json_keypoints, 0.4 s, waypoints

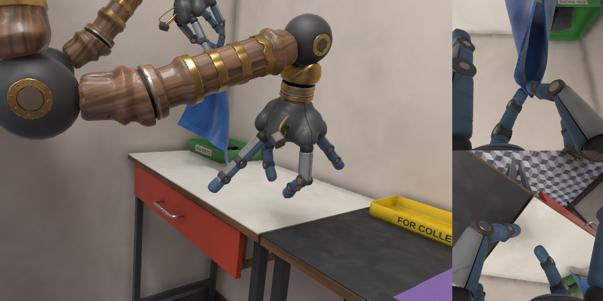R 598 -297 904, 17 24 -96, 17 95 27, 42, tips 0 -30 178, 146 0 158, 0 31 179, -146 0 157. L 721 158 1207, 71 -1 -71, -49 71 -50, 1, tips 0 10 179, 124 0 174, 2 -11 179, -116 0 177. Base. Camera 94 -779 1096, 59 79 -19, 81 -58 8
{"right": {"points": [577.7, -325.9, 1018.8, 592.9, -326.1, 895.8, 603.3, -267.5, 912.6], "thumb": [0.0, -30.3, 178.4], "index": [145.9, 0.0, 157.7], "middle": [-0.1, 31.2, 179.2], "ring": [-146.1, 0.0, 157.5]}, "left": {"points": [636.2, 159.0, 1291.7, 715.7, 165.3, 1201.5, 726.0, 150.5, 1211.9], "thumb": [0.0, 9.7, 178.6], "index": [123.9, 0.0, 174.2], "middle": [2.3, -10.8, 178.6], "ring": [-115.6, -0.2, 176.9]}, "base": [0.0, 0.0, 0.000]}

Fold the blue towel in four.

{"right": {"points": [577.8, -326.0, 1018.7, 592.8, -326.4, 895.7, 603.3, -267.4, 912.5], "index": [145.9, 0.0, 157.8], "middle": [-0.1, 31.7, 178.5], "ring": [-146.4, 0.0, 157.5]}, "left": {"points": [641.1, 158.5, 1224.8, 715.4, 164.7, 1130.3, 725.9, 150.4, 1139.8], "thumb": [0.0, -13.4, 162.7], "index": [129.0, 0.0, 170.3], "middle": [0.1, 22.5, 154.2], "ring": [-116.0, -0.2, 177.3]}}
